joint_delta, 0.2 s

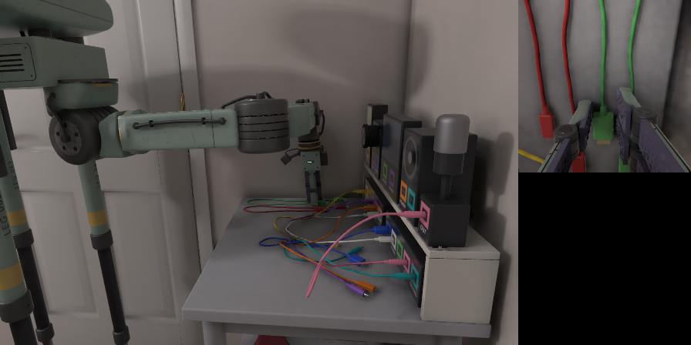R joints 12 92 -93 95 87 -87 84, 684 310 20, 8 0 -100, 1 100 0, 23. Torso joints 610. Base. Camera 659 -620 350, -14 96 -26, 99 13 -4

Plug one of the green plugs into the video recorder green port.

R503500501502500500499477 B500500500
